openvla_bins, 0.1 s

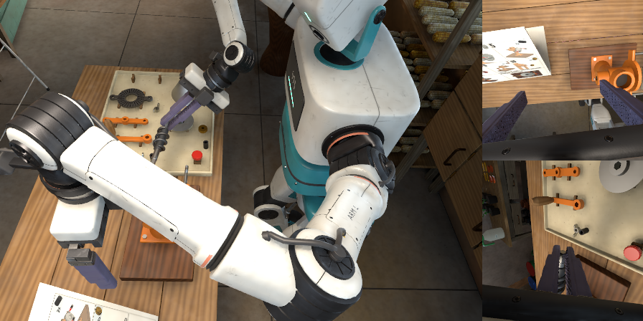R -194 -101 902, -74 54 40, 67 52 53, 11. L -203 125 545, -6 60 80, -6 -80 59, 128. Base. Camera 835, 6 -59 -80

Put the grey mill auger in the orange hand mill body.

129 133 123 131 121 125 0 128 128 128 128 128 128 255 128 128 128
